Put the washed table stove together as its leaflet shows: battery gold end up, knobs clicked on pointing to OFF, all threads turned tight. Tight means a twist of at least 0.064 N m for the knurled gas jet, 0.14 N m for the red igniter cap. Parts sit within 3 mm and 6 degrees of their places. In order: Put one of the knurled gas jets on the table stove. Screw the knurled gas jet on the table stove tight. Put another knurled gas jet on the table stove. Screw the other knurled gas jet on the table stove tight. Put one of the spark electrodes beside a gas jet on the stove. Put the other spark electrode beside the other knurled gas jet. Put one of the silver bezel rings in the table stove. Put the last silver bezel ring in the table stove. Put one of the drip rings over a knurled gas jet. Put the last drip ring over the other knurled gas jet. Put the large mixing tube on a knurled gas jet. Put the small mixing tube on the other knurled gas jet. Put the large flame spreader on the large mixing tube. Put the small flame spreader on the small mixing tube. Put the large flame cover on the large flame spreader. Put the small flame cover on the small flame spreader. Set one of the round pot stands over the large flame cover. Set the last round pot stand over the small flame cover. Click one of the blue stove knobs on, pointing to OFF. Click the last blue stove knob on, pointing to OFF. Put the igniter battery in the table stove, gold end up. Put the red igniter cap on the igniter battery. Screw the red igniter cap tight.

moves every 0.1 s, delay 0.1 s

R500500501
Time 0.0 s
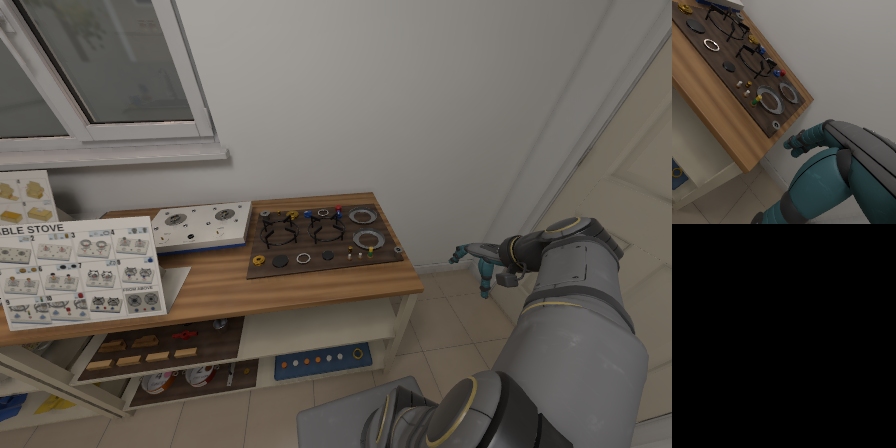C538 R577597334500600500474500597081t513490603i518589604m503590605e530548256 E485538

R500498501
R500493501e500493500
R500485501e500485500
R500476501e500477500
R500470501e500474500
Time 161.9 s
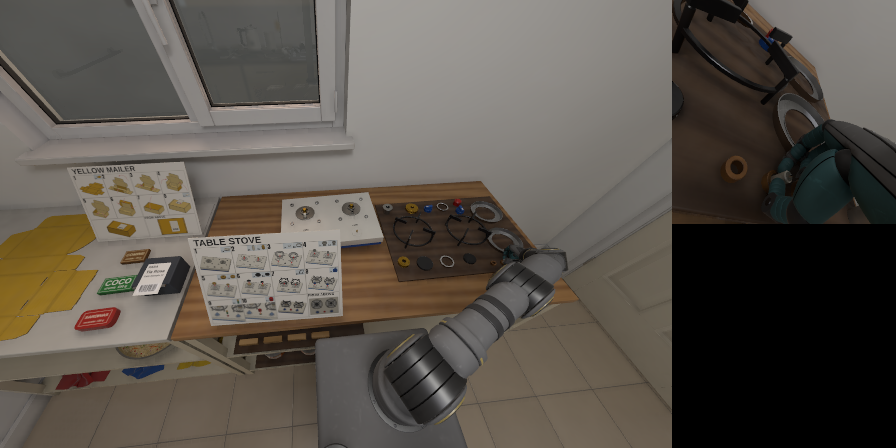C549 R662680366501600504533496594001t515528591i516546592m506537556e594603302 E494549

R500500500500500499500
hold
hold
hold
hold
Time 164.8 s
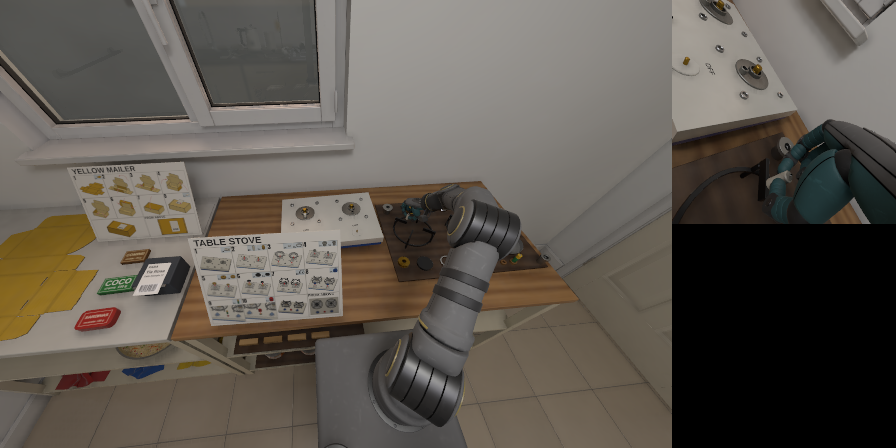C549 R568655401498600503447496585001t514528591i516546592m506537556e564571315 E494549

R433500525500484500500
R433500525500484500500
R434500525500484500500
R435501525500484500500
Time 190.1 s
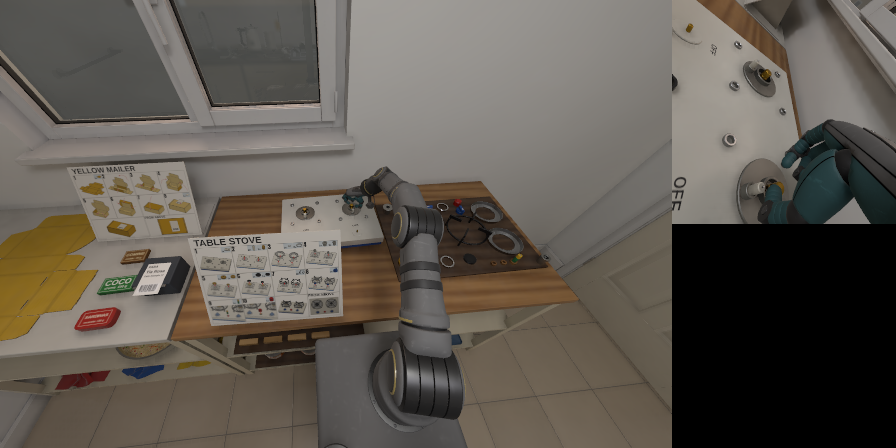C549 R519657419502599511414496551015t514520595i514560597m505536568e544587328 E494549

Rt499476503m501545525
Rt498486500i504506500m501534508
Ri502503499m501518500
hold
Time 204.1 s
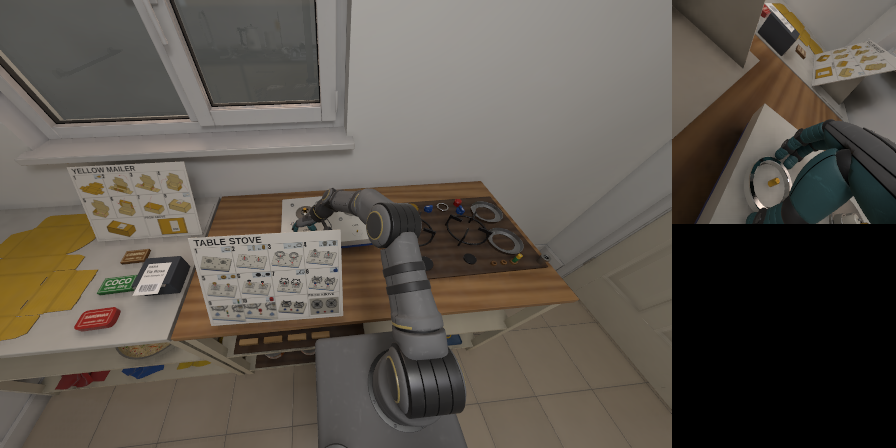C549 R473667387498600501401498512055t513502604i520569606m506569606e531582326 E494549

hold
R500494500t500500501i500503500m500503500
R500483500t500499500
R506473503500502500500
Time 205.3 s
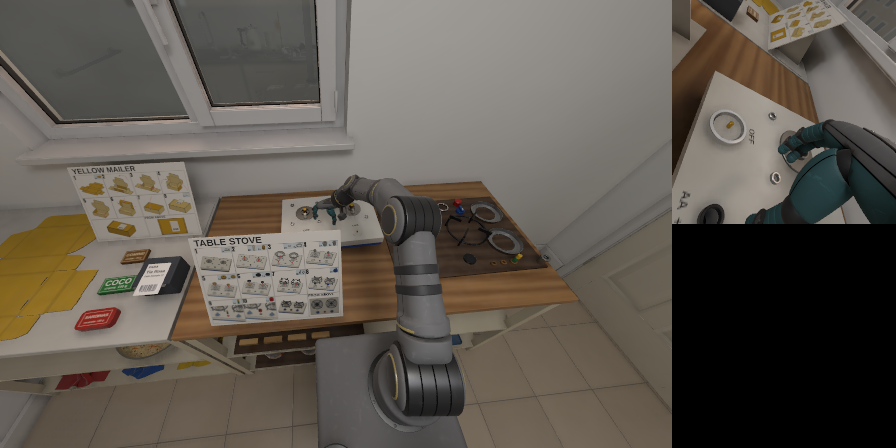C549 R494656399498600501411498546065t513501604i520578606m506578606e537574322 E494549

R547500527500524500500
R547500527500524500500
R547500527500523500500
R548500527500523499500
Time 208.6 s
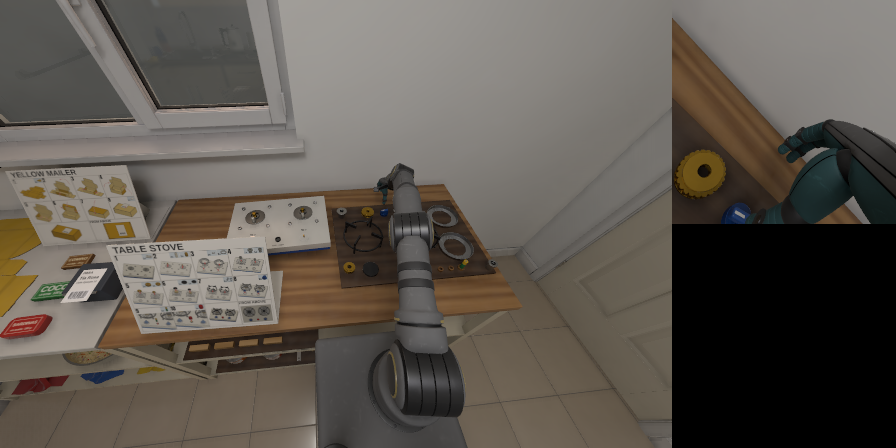C549 R551656432500600502490498599065t513501604i520578606m506578606e540593330 E494549

B501442500
B501450500
B501460500
B501471500
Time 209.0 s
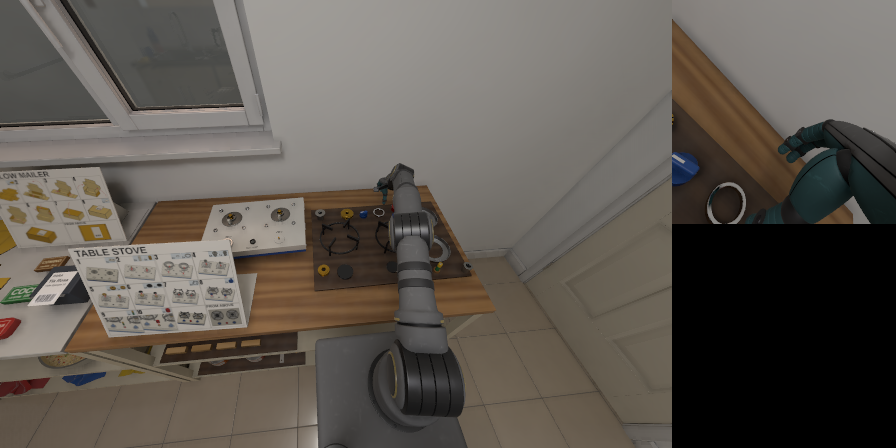C549 R551656432500600502490498599065t513501604i520578606m506578606e541593330 E494549

B500484500
hold
hold
hold
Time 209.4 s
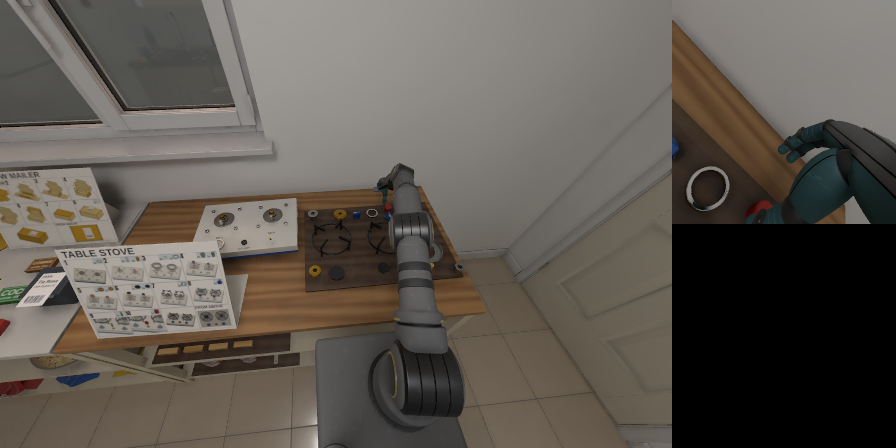C549 R551656432500600502490498599065t513501604i520578606m506578606e543593330 E494549

hold
hold
R494508499
R488519497
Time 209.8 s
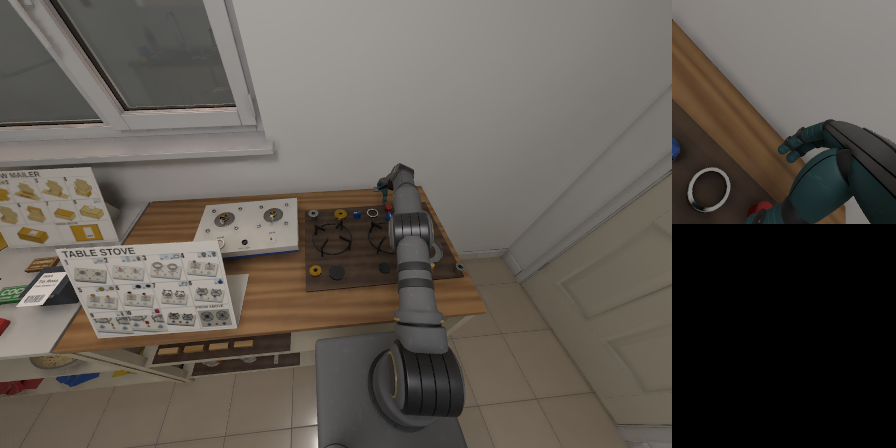C549 R551656432500600502490498599065t513501604i520578606m506578606e543593330 E494549

R481536496
R480547496
R486550497
R493544499
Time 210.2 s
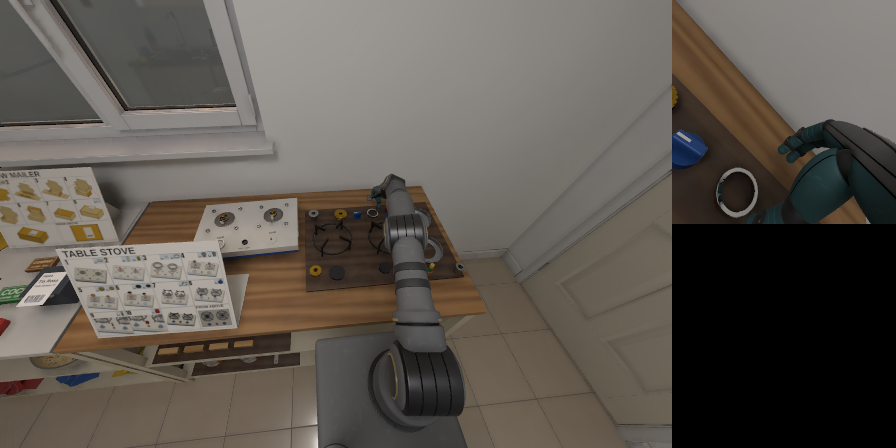C549 R545668431500600502490498599065t513501604i520578606m506578606e541595331 E494549

R498532500
R500522500
R500512500
hold
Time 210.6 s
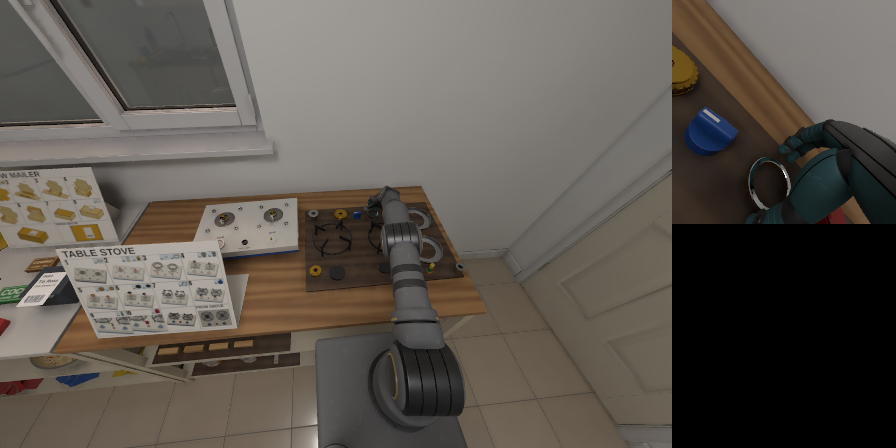C549 R544679431500600502490498599065t513501604i520578606m506578606e541603332 E494549

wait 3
Rt500504500i500499499m499498499
Rt500506500i500497499m499495499
Ri500496500m500495500
Rt500506500i500494500m500495500
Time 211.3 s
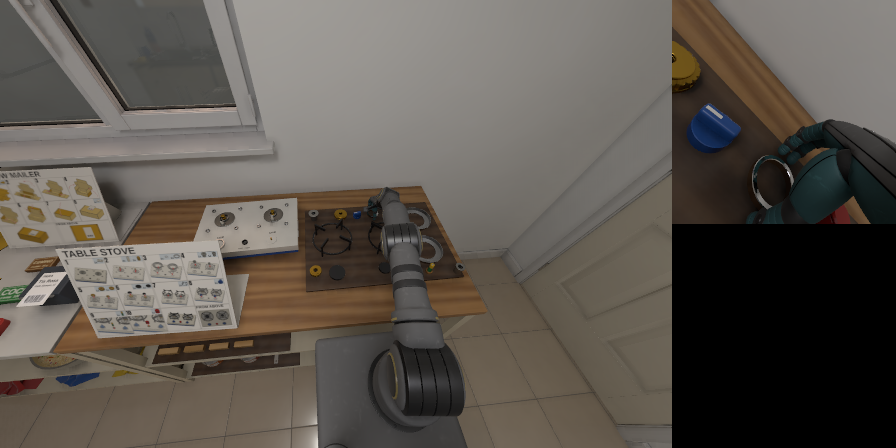C549 R544680431500600502490498599060t513503604i520576605m505575605e541604332 E494549

Rt500506500i500493500m500495500
Rt500506500m500495500
Rt500506500i500494500m500495500
Rt500505500i500495500m500495500
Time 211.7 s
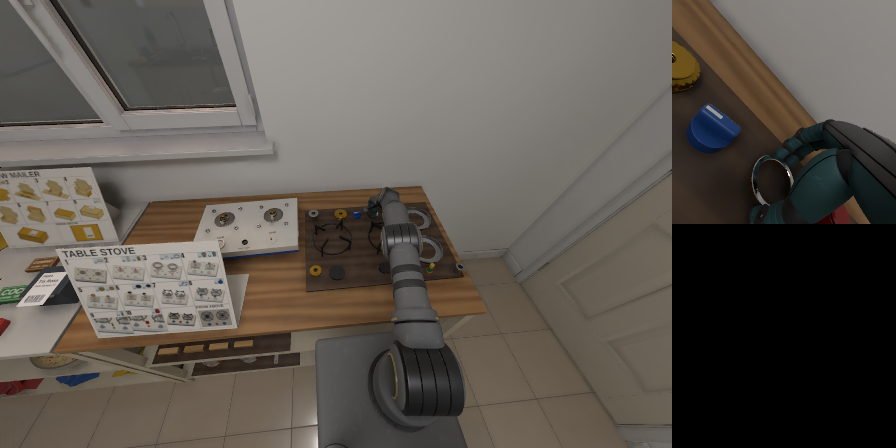C549 R544680431500600502490498599050t513507604i520569605m505570605e541604332 E494549

Rt500501500i500495500m500495500
Rt500504500i499499500m500499500
Rt500509500i499498500m500499500
Rt501514499i499496500m500497499
hold
Ri500494500m500495499
Rm500494499
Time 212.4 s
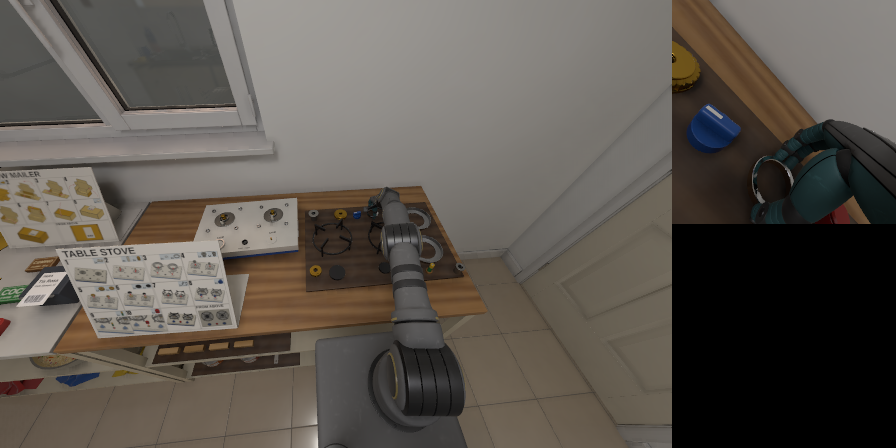C549 R544680431500600502490498599045t513509604i520567606m505567605e541604332 E494549

hold
Ri499494499
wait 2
R500489500500499500500
R498477499500497500500
R492459497500493500500
R484449492500490500500
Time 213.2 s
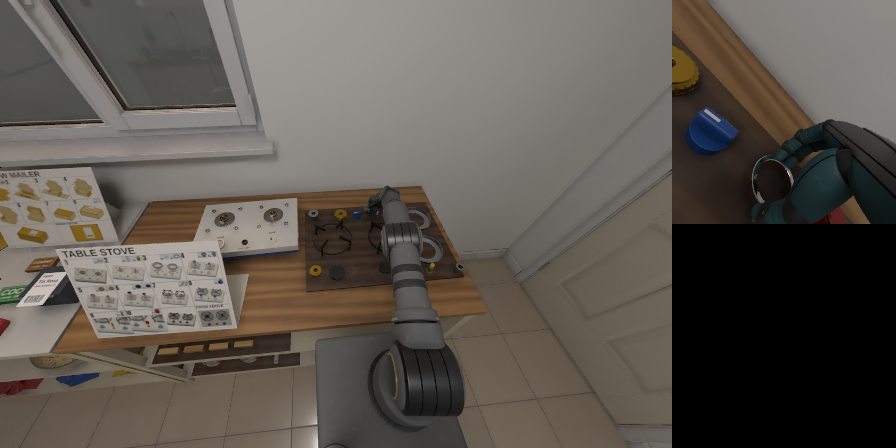C549 R544677431500600502489498599045t513509604i520567605m505567605e541602332 E494549

R469451486500488500500
R456460480500487500500
R445476476500487500500
R441488474499488500500
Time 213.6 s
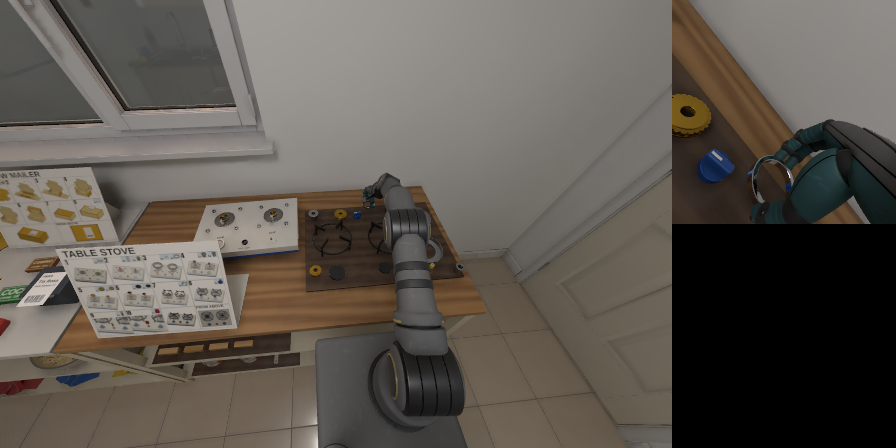C549 R535662427500600502477498597045t513509604i520567605m505567605e539587329 E494549

R439496473499489500500
R438499473499489501500
R438499473500489501500
R438499473500489501500
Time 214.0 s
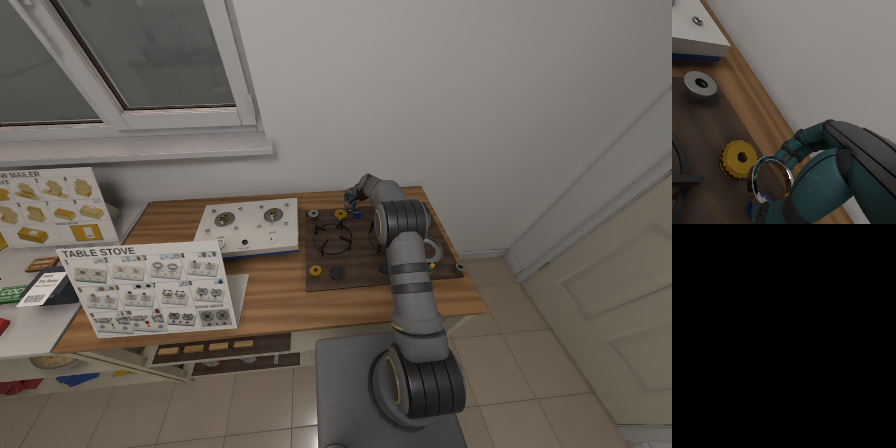C549 R515659418500600502464498593045t513509604i520567605m505567605e533578324 E494549

R438499472500490500500
R439499473499490500500
R439500472499490500500
R439500473499489500500e473498490
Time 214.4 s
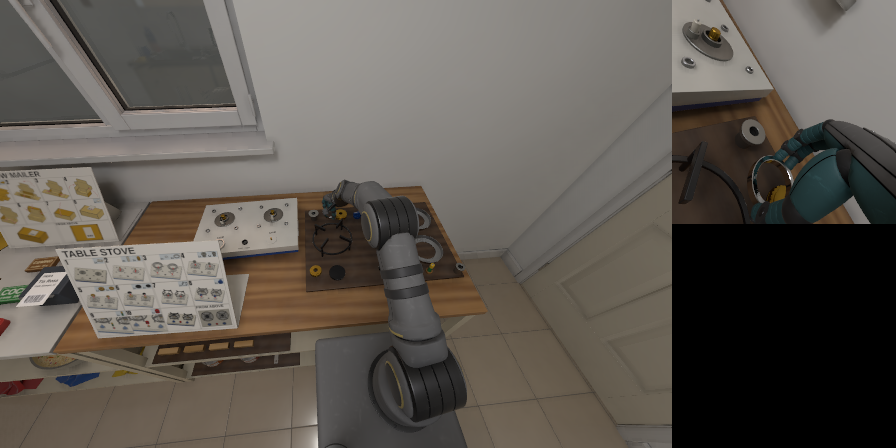C549 R494659409499600502452498588045t513509604i520567605m505567605e526573320 E494549

R438500473500489500500e472499489
R438499473500489500500
R438499473500490501500
R440499473500490501500
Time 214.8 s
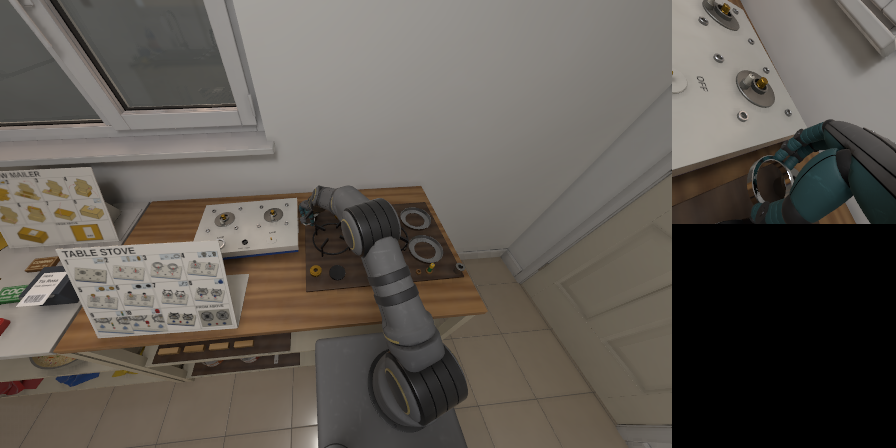C549 R473659400499600502442498581045t513509604i520567605m505567605e517573317 E494549

R441500474500490501500
R445500476500490500500
R457499481500493500500
R471499487500495500500
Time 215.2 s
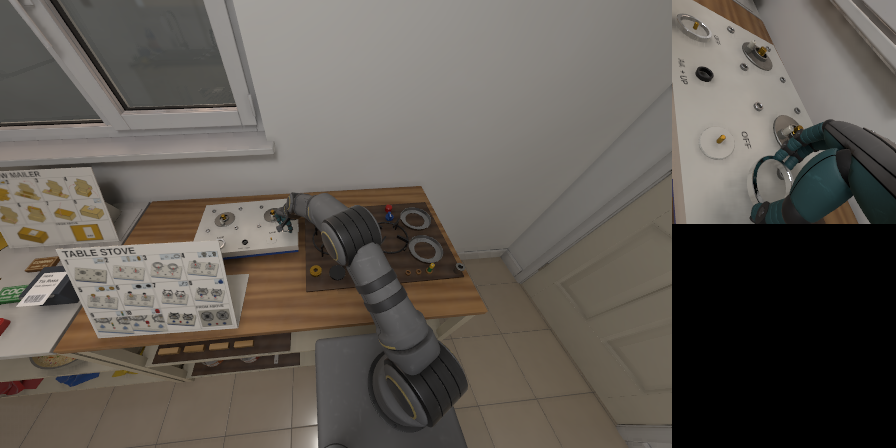C549 R455659392498600501434498575045t513509604i520567605m505567605e508575314 E494549

R485499493
hold
hold
hold
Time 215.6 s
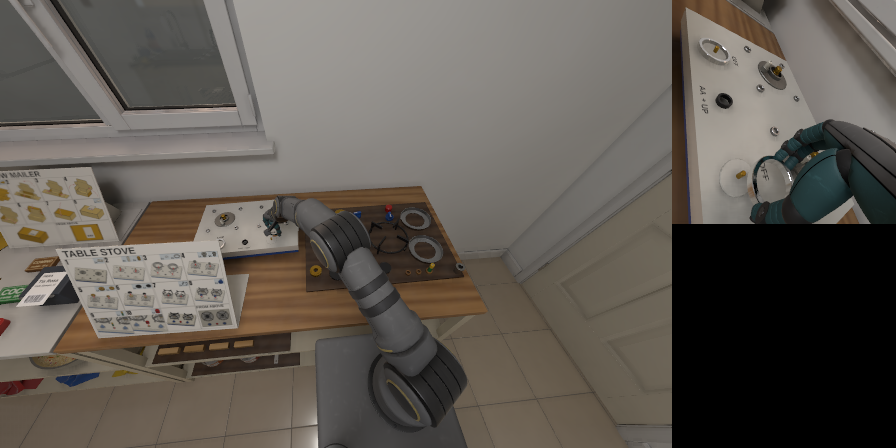C549 R444659388499600501429498571045t513509604i520567605m505567605e504577312 E494549

Rt500512499
R501500500
R496503497499500499500
R491507493497500497500
R487513491496500496500
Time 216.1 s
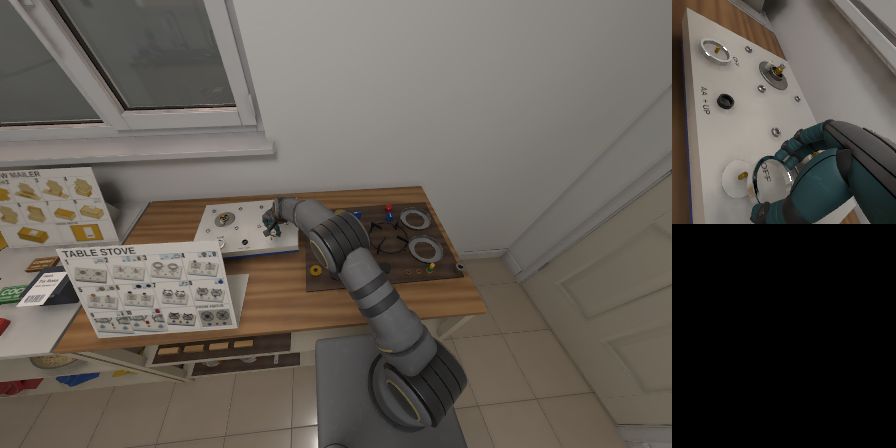C549 R443660387499600501429499571045t512509604i520567605m505567605e504577312 E494549

R488516492496500496500
R493516494
R497512497
R500509499
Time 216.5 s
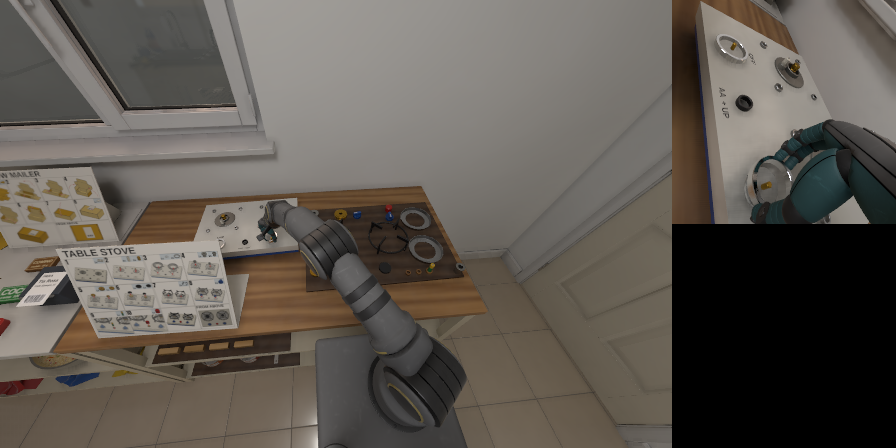C549 R440665384503600497429505571045t512509604i520567605m505567605e500582312 E494549

R501506500
R501504500
hold
R502500499
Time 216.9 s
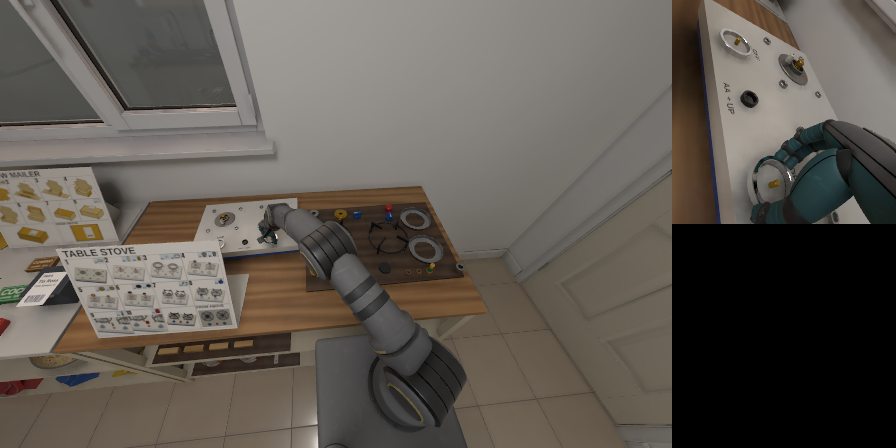C549 R440667384503600497429505571045t512509604i520567605m505567605e499583312 E494549

hold
R503499498
R503499498
R503500498502500502500
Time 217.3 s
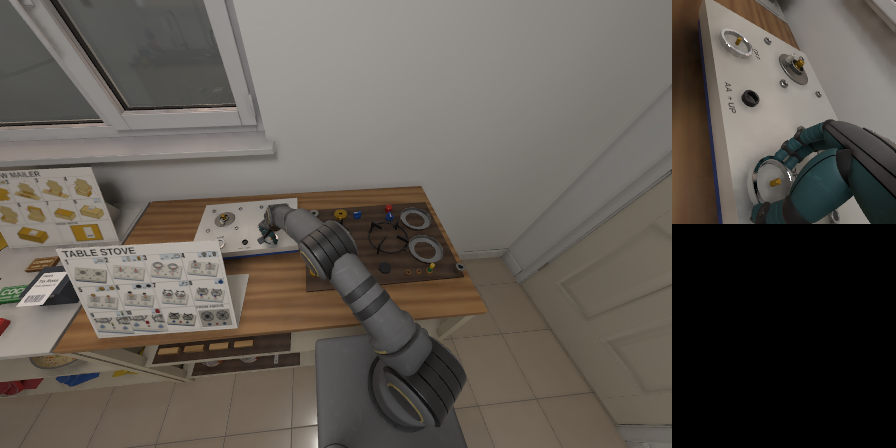C549 R440667384503600497429504571045t512509604i520567605m505567605e499583312 E494549

R503500498503500503500
R502500499504500504500
R501499500503500503500
R501499500502500502500
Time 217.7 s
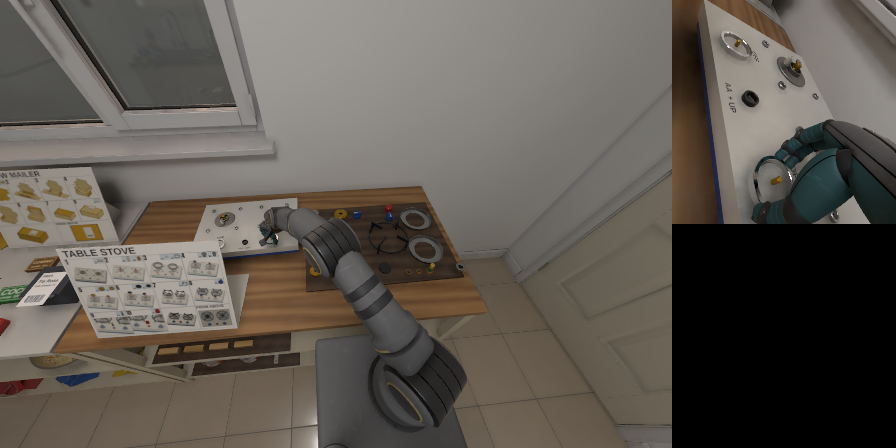C549 R440667383500600500429500571045t512510604i520567605m505568605e501581312 E494549

hold
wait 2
Rt501506500i500497500m500497500
Rt499500500i500499500m500499500
Rt500499500i500501500m500501500
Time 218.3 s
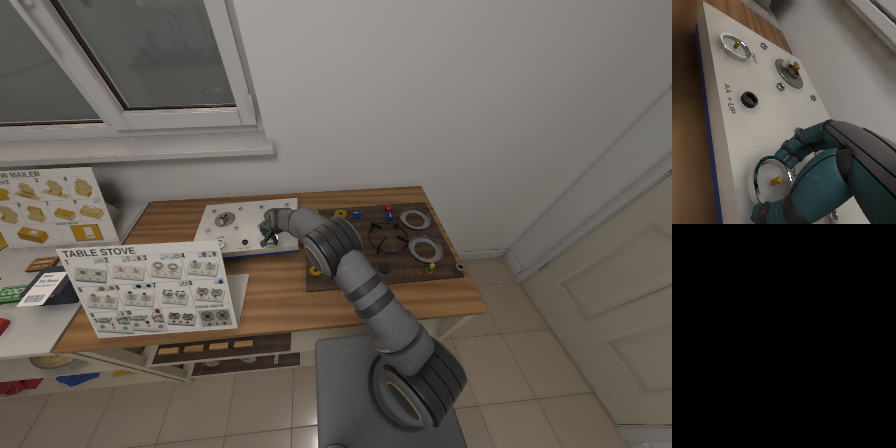C549 R440667383499600501429498571045t512510604i520567605m505568605e502580312 E494549

Rt500499500i500502500m500502500
Rt500498500i500503500m500503500
Rt500497500i500503500m500503500
Rt501494500i500506500m500506500
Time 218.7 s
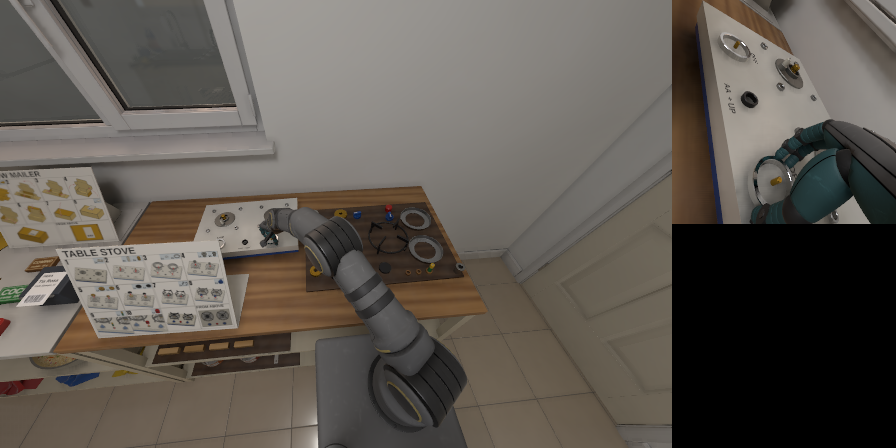C549 R440667383499600501429498571049t512508604i520569605m505570606e502580312 E494549

Rt501496500
hold
hold
R501494500
R501483500
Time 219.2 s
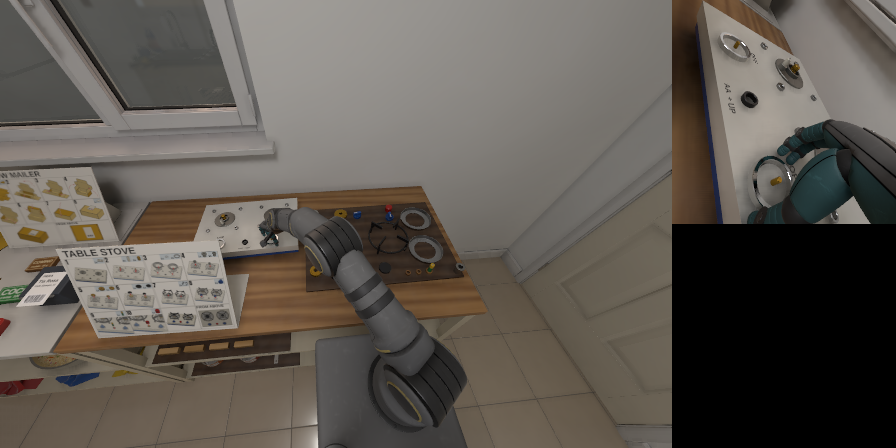C549 R440667383499600501429498571060t512503605i520575605m505576606e502580312 E494549

R508472500t500506500i500494500m500495500
R522464500500499500500t500511500i500489500m500489500
R540469499t500512500i500488500m500488500
R555480498500498500500t500511500i500488500m500488500
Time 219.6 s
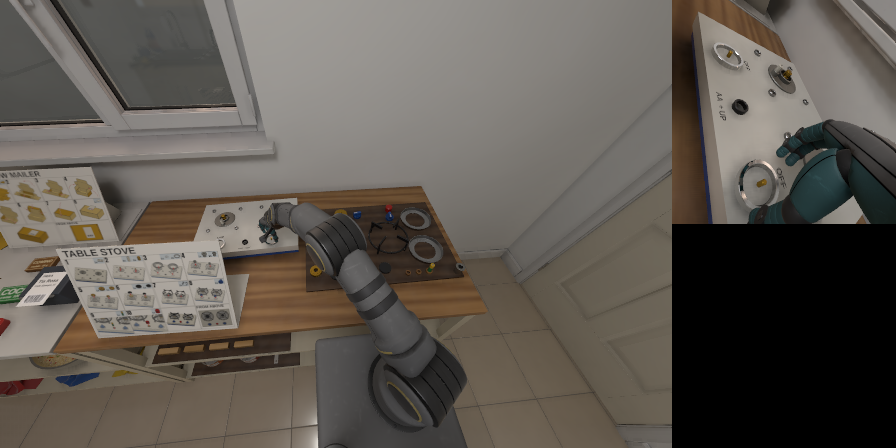C549 R441662383499600502429498571055t512506605i520572605m505574606e504575311 E494549

R564492497499498500500t500510500i500489500m500488500
R569498497499497500500t500509500i499494500m500494500
R570500498t500503500i499495500m500494500
R570500498500497500500t500504500e550485501
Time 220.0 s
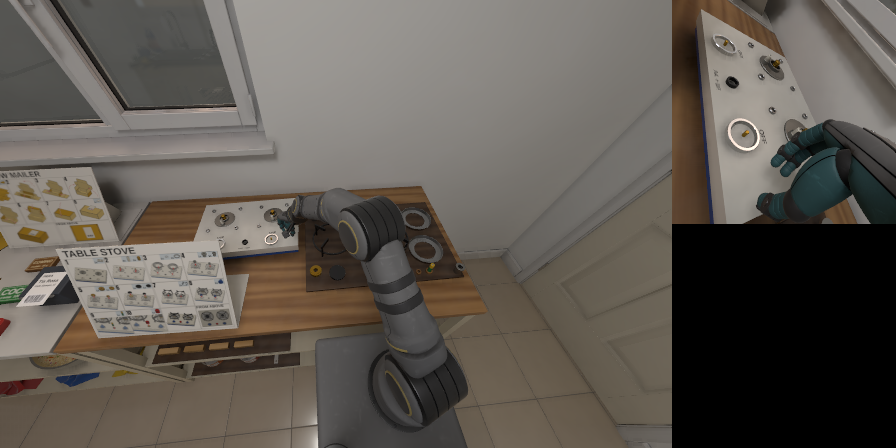C549 R462655383499600501428498569025t512520605i520557606m505558606e519565311 E494549

R570500498t500503499i500497499m500497499e548488498
R570500497499498500500t500502500i500499500e547491495
R570500497499498500500
R570500497499497499500m500501500
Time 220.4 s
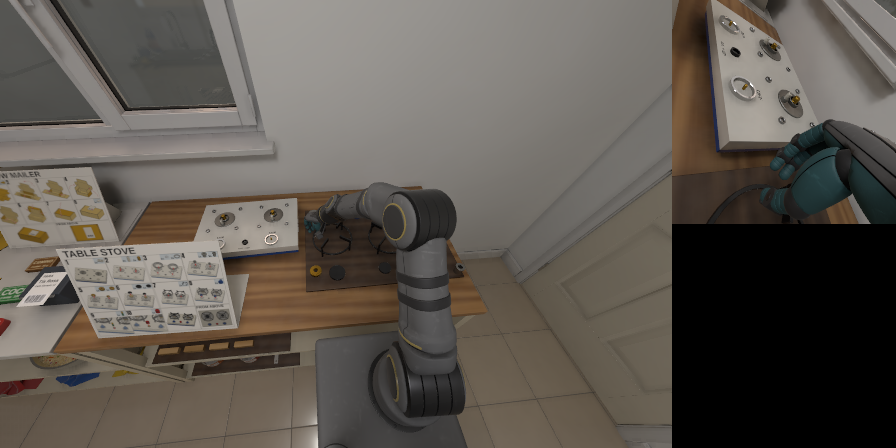C549 R485655382498600502426498567018t513524604i520554605m505554605e536561311 E494549

R569500498
R569500498499498500500
R569500497499498500500
R569500497499498500500
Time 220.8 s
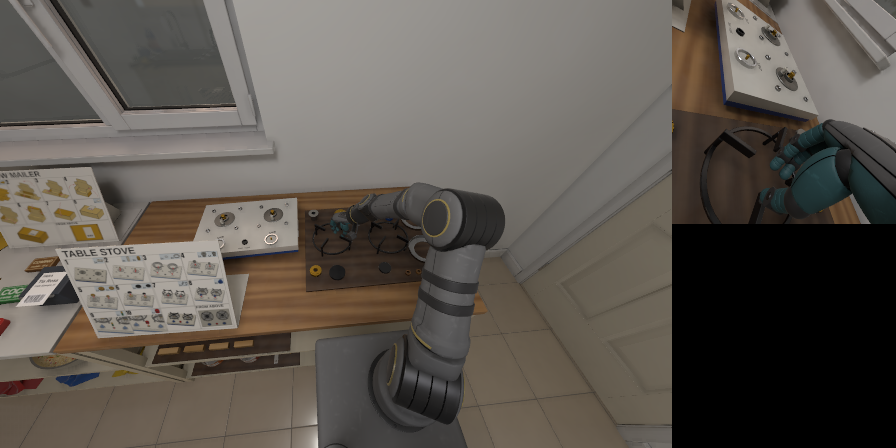C549 R509655381499600501424499565019t512524605i520554606m505555605e550559308 E494549

R569500497500498500500
R569500498500498500500
R569500498500498500500
R569500498499497499500
